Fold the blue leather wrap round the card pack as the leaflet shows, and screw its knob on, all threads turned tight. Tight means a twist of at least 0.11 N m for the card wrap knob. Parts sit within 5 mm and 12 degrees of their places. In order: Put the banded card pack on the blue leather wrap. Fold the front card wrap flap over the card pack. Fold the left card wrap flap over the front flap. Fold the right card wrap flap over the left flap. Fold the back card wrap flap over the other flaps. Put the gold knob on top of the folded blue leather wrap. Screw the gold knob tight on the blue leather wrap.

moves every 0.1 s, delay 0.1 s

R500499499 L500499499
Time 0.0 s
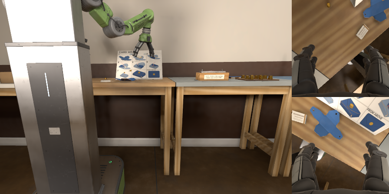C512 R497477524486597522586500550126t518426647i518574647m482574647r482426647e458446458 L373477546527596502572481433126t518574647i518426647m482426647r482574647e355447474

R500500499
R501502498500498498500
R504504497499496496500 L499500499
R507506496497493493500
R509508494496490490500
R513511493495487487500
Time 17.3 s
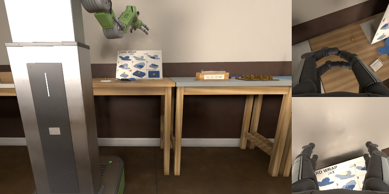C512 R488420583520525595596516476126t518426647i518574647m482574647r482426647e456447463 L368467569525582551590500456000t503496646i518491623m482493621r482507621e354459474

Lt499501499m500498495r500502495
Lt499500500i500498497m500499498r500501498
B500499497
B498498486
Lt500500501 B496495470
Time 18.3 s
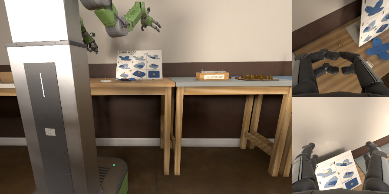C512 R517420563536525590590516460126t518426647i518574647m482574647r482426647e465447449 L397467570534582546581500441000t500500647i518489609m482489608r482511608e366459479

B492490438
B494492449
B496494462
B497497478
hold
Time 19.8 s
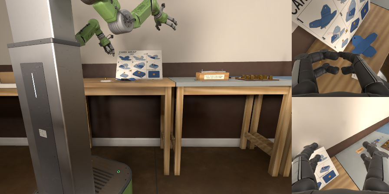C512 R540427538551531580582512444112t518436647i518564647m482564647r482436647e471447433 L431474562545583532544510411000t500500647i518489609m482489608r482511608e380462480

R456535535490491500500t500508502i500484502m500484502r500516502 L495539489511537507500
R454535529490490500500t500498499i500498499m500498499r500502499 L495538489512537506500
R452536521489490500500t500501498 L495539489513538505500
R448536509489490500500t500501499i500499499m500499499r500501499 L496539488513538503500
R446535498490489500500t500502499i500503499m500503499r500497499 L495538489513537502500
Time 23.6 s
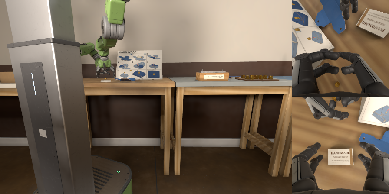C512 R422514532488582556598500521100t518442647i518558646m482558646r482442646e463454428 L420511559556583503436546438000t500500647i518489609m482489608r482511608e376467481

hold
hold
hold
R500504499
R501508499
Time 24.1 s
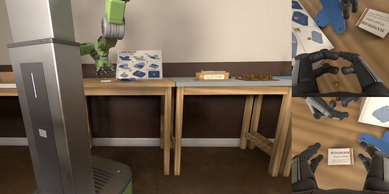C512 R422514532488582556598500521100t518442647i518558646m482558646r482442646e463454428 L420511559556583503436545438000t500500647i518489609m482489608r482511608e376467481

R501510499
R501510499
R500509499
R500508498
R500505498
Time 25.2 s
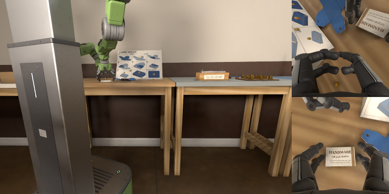C512 R422520532488582556598500521082t518451647i518550646m482551646r482449646e462456428 L420511559556583503436545438000t500500647i518489609m482489608r482511608e376467481

Ri500495501m500499501r500501501
Rt500497500i500498500m500498500r500503500
Rt500494500i500494499m500493500r500507500
hold
Rt500501500i500494500m500490500r500510500
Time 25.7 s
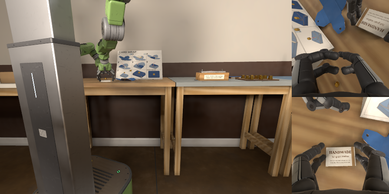C512 R422520532488582556598500521074t518451647i518542646m482549646r482451646e462456428 L420511559556583503436545438000t500500647i518489609m482489608r482511608e376467481

Rt500502500
hold
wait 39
R500499499
R500496499
R500491500
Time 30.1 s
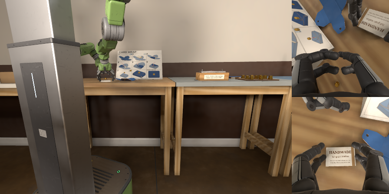C512 R422520532488582556598500521069t518452647i518537646m482548646r482452646e462456428 L420511559556583503436545438000t500500647i518489609m482489608r482511608e376467481

R500485500
R500482499
R500481499
R500485499
R500492499
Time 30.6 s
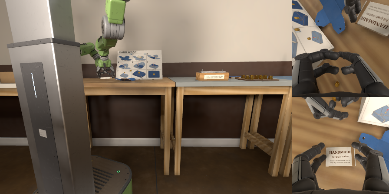C512 R422514532488582556598500521069t518452647i518537646m482548646r482452646e463454427 L420511559556583503436545438000t500500647i518489609m482489608r482511608e376467481

hold
hold
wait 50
R503499500
R516498504500505500500
R531497508500510500500
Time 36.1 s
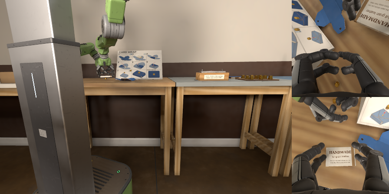C512 R423511532488582556598500521069t518452647i518537646m482548646r482452646e463454427 L420511559556583503436545438000t500500647i518489609m482489608r482511608e376467481

R543497512499514500500
R551496515499517500500
R555496516500519500500
R554496515501519499500
R550499514501518499500
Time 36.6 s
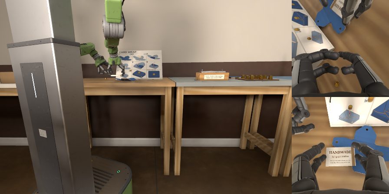C512 R446510538502583556600501495068t518452647i518537646m482548646r482452646e463453428 L420511559556583503436545438000t500500647i518489609m482489608r482511608e376467481

R543503512501516499500
R529511508501510499500
R514516504501504499500
R504513500
hold
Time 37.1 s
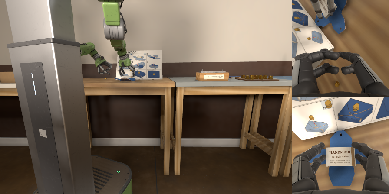C512 R465514544515582555596500473068t518452647i518537646m482548646r482452646e464454433 L420511559556583503436545438000t500500647i518489609m482489608r482511608e376467481

hold
hold
R500499499
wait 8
R500503499
R500507499500501500500
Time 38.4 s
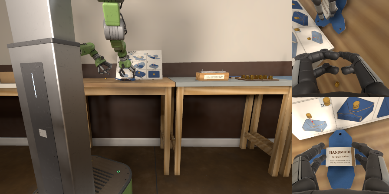C512 R466515544516582556596500473068t518452647i518537646m482548646r482452646e464454433 L420511559556583503436545438000t500500647i518489609m482489608r482511608e376467481

R500509499
R500508499
R500505498
hold
hold
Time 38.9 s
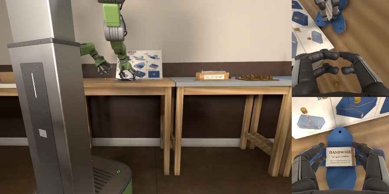C512 R466519544516582555596500472068t518452647i518537646m482548646r482452646e464455433 L420511559556583503436545438000t500500647i518489609m482489608r482511608e376467481

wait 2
Ri500501500m500492500r500508500
Rt500497500i500508500m500497500r500503500
Rt500495500i500515500m500503500r500497500
Rt500494500i500515500m500505500r500495500
Rm500506500r500494500
Rm500504500r500496500
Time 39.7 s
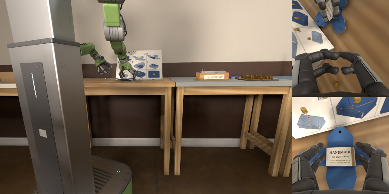C512 R466519544516582555596500472086t518447647i518549647m482551646r482449646e464455433 L420511559556583503436545438000t500500647i518489609m482489608r482511608e376467481

R500500499m500501500r500499500
hold
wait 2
R500497499
R500493499
R500489499
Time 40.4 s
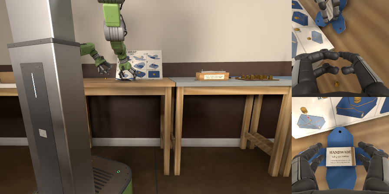C512 R466519544516582555596500472091t518446647i518553647m482554646r482446646e464455433 L420511559556583503436545438000t500500647i518489609m482489608r482511608e376467481

R501486499
R501483499
R500482499
R500486499
R500492500
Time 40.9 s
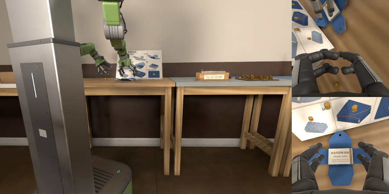C512 R466511543516582555596500472091t518446647i518553647m482554646r482446646e464454432 L420511559556583503436545438000t500500647i518489609m482489608r482511608e376467481

hold
hold
Rt500505502i500498501m500498501r500502501
Rt500527506i500488506m500488506r500512506
Rt500551504i500472508m500476509r500524509
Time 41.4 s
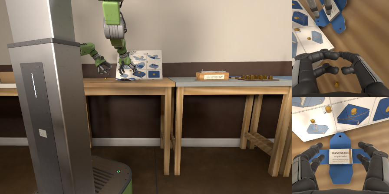C512 R466510544516582555596500472087t518449648i518552647m482553647r482447647e464453432 L420511559556583503436545438000t500500647i518489609m482489608r482511608e376467481

Rt500569493i500464507m500465508r500535508
Rt500566479i500466503m500464503r500536503
Rt500544479i500481501m500478500r500522500
Rt500525484i500488500m500493500r500507500
Rt499512491i500490499m500499500r500501500
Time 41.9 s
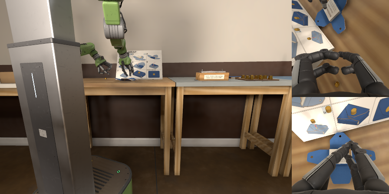C512 R466510544516582555596500472000t518522644i518531658m482514656r482486656e464453432 L420511559556583503436545438000t500500647i518489609m482489608r482511608e376467481

Rt495506495i500474490m500493493r500507493
Rt489491500i500474475m500492476r500508477
Rt485479503i500482458m500497460r500503460
Rt488481502i500484460m500501460r500499460
Rt495489500i500496474m500503477r500497477
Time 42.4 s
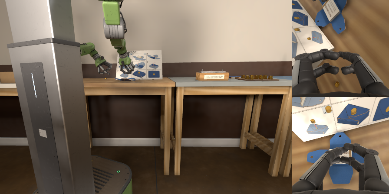C512 R466510544516582555596500472000t505508646i518511628m482507626r482494626e464453432 L420511559556583503436545438000t500500647i518489609m482489608r482511608e376467481

Rt497494499i500504492m500503490r500498489
Rt498497500i500503497m500503497
Ri500501496r500497498
R500500496499495499500r500498499 L508500497
R500500490497485497500t500501500 L523501493
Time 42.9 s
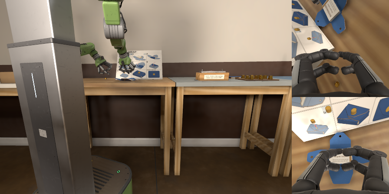C512 R466510544516582555596500473000t500499646i518512610m482510609r482490609e464453432 L420511559556583503436545438000t500500647i518489609m482489608r482511608e376467481

R501501484496476494500i500499499 L539503488500501500500
R501501480496468492500t500501501i500499499 L553504484
R501502478496464492500 L559505483
R501503478497462492500 L558505483
R500503479499462492500 L546507487
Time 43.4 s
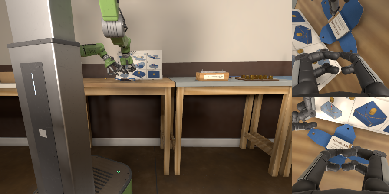C512 R465511534497585553596487525000t500500647i518511609m482511609r482489608e465453425 L445514552555583503436545438000t500500647i518489609m482489608r482511608e380467479

R500502479501462492500 L528510492
R500503478503461492500 L513513496
R500503478505461493500 L505514497
R499503479506462494500 L502511498
R500504481508462495500 L500505499500500500500
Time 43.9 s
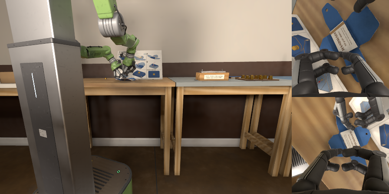C512 R464512523474585546554473580000t500500647i518511609m482511609r482489608e464453419 L456520548556583503436545438000t500499647i518489609m482489608r482511608e383468480

R500507483508466496500
R500510486507474497500 Lt500503501
R500515490505484498500 Lt500504501
R500519494502493499500
R500517500 Lt500504501
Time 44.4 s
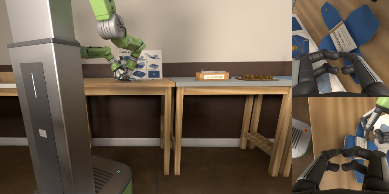C512 R464518515459582540511461591000t500500647i518511609m482511609r482489608e463456419 L456521548556583503436545438000t500498646i518489609m482489608r482511608e384468480

R502509508 Lt500504502
R503499512 Lt500505502
R503491511
R503486511
R505483514 Lt500505502
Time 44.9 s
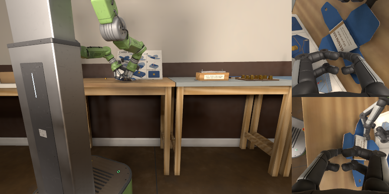C512 R465519520459582540511461591000t500500647i518511609m482511609r482489608e465457423 L456521549556583503436545438000t500499646i518489609m482489608r482511608e384468480

R508485518 Lt500505503
R510490521
R509495520
R507500515 Lt499506503
R504502508
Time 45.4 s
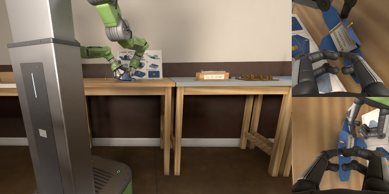C512 R470514530458582540511461592000t500500647i518511609m482511609r482489608e468456432 L456521549556583503436545438000t501499646i518489609m482489608r482511608e384468480

hold
R500500500
Lt500507502
hold
hold
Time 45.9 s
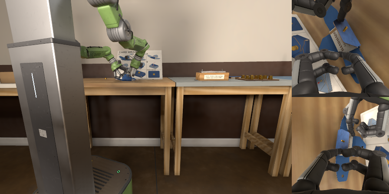C512 R470515531459582540511461591000t500500647i518511609m482511609r482489608e469456435 L456521549556583503436546438000t500499647i518489609m482489608r482511608e383468480

hold
Lt499507503
R499500499
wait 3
R500500502
R501501503
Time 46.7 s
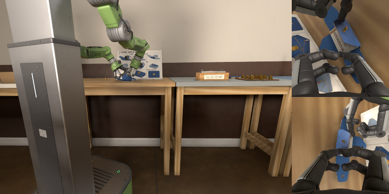C512 R470515531459582540511461591000t500500647i518511609m482511609r482489608e469456435 L456520549556583503436546438000t500500647i518489609m482489608r482511608e384468480

R501502504 Lt500507503
R501503504 Lt500508503
R501503504
R501503503t500500499
R500504502
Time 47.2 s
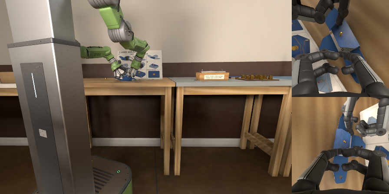C512 R471517534459582540511461591000t500500647i518511609m482511609r482489608e470456437 L456520549556583503436546438000t500500647i518489609m482489608r482511608e384468480

R500505502
R500506501
R500507501t500500501
R500505500
hold
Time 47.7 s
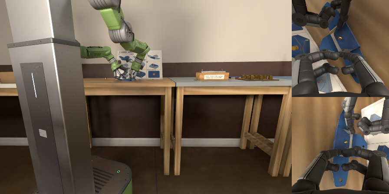C512 R471520535459582540511461591000t500501646i518511609m482511609r482489608e470457438 L456520549556583503436546438000t500500647i518489609m482489608r482511608e384468480

R499501499t500499501
hold
Rt500498501
Rt500497501
hold
Rt499496501
R500502499
R499502498
R499501497
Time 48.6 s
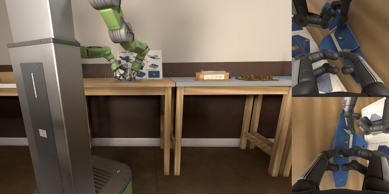C512 R471520535459582540511461591000t500501646i518511609m482511609r482489608e470457438 L456520549556583503436546438000t500500647i518489609m482489608r482511608e384468480

hold
Lt499508503
Rt500495502
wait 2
Rt500495502
R499503498t500494502 Lt499507503
Rt500494503
R499502497
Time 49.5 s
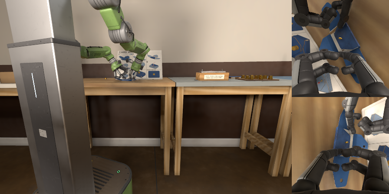C512 R471520534459582540511461591000t501501646i518511609m482511609r482489608e470457438 L456520549556583503436546438000t500500647i518489609m482489608r482511608e384468480

hold
Rt499493503
hold
Rt499492503
Lt500508502
hold
Rt499491503 L498501499
Rt499491504 L496492499
L490484498
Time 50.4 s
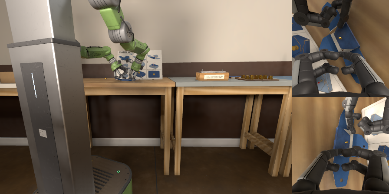C512 R471520534459582540511461591000t500501646i518511609m482511609r482489608e470457438 L456520549556583503436545438000t500502647i518489609m482489608r482511608e384468480

L472486498t500501501
Rt499491503 L453496497t500495499
L446502497t500493498
Rt499490503 L451506497
L469514498
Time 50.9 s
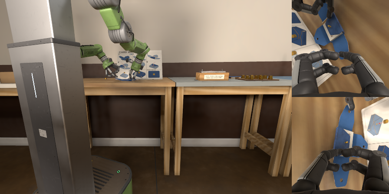C512 R471520534459582540511460591000t500501646i518511609m482511609r482489608e470457438 L436517548556583503436545438000t500501647i518489609m482489608r482511608e378468474

L488519498
L502514498
L510504496
L515492496
L516485495
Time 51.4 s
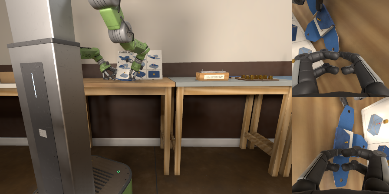C512 R471520534459582540511460591000t500500646i518511609m482511609r482489608e470457438 L433523547556583502436545438000t500500647i518489609m482489608r482511608e377469472

Rt500490504 L516482494
L516482493
L518485492
L520490492
L521495491
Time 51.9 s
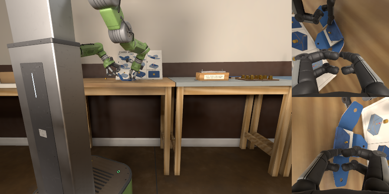C512 R471520534459582540511460591000t500500647i518511609m482511609r482489608e470457438 L443514543556583503436545438000t500500647i518489609m482489608r482511608e378468471

L521500491
L517504492
Rt499490504 L511505494
L505503497
hold
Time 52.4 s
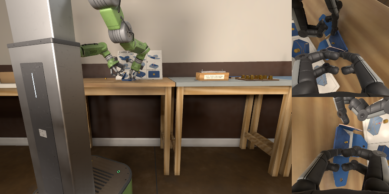C512 R471520534459582541511460591000t500500647i518511609m482511609r482489608e470457438 L452515539556583503436545438000t500500647i518489609m482489608r482511608e379468471

L500500500
hold
Rt499490503
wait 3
L500499500
hold
hold
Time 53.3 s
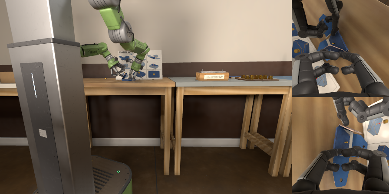C512 R471520534459582540511460591000t500500647i518511609m482511609r482489608e470457438 L452515540556583503436545438000t500500647i518489609m482489608r482511608e379468471

hold
L502502499
L505503498
L506504497
L506504498
L505504498
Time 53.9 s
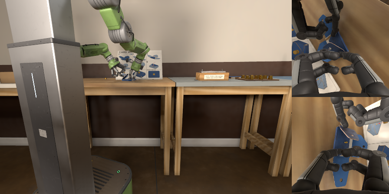C512 R471520534459582540511460591000t500500647i518511609m482511609r482489608e470457438 L453516539556583503436545438000t500500647i518489609m482489608r482511608e379468472

L503505498
L501506499
L500506499
L500504499
L500503499t500502501
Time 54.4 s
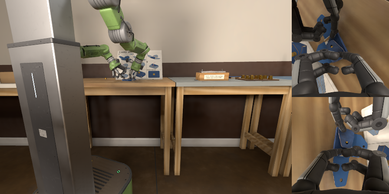C512 R471520534459582541511460591000t500500647i518511609m482511609r482489608e470457438 L455519539556583503436545438000t500498646i518489609m482489608r482511608e380468472

hold
Lt500503501
hold
Lt500504501
R500502497 Lt500504502
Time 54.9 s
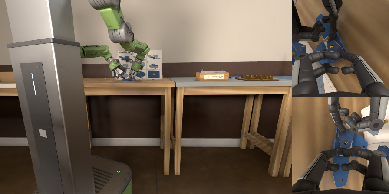C512 R471520534459582540511460591000t500500647i518511609m482511609r482489608e470457438 L455520539556583503436545438000t500498646i518489609m482489608r482511608e380469472

R505495496 L500501499
R511488495501497498500 L500502499t500504502
R514488495508487491500t500495502
R515493496514475484500t501505499
R517499496517467479500t501508497 Lt500505503
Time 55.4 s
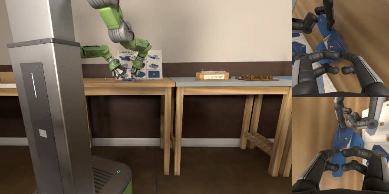C512 R476516533461582541495454588004t500491650i518511609m482511609r482489608e470456437 L455520539556583503436545438000t500498646i518489609m482489608r482511608e380469472

R519500497519464477500t500507497 Lt500506503
R519500496519463476500
R519500496518463476500
R519500496517462475500t500501500 Lt500507503
R519500496517462474500
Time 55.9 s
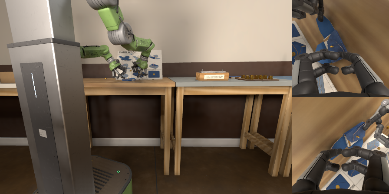C512 R486516531468584544426449543000t500499647i518511609m482511609r482489608e470459434 L455520539556583503436545438000t500498646i518489609m482489608r482511608e380469472

R518500496516462474500
R518501496514463474500 Lt500507503
R516502496513466476500 Lt500508503
R513505497511471479500
R508512498506482487500
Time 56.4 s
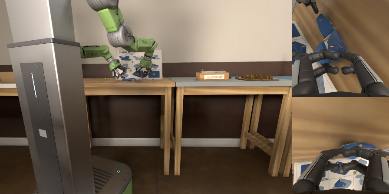C512 R496517529477585548404488474000t500500647i518511609m482511609r482489608e470462433 L455520539556583503436545438000t500499646i518489609m482489608r482511608e380469472

R503518499
R496514500
R489503502
R485492503 Lt500508504
R484485503
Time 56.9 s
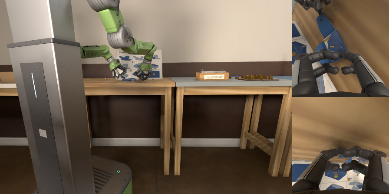C512 R494522529478585548407497464000t500500647i518511609m482511609r482489608e470464432 L455520539556583503436546438000t500499646i518489609m482489608r482511608e380469472

R485482502
R486482502
R484484501 Lt500509503
R483486501
R481490502
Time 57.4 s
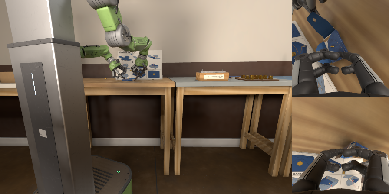C512 R486514530478585548407497464000t500500647i518511609m482511609r482489608e468463430 L455519539556583503436546438000t500499647i518489609m482489608r482511608e380469472

R479493503
R478498503
R479501502
R483504501 Lt499509504
R488504501
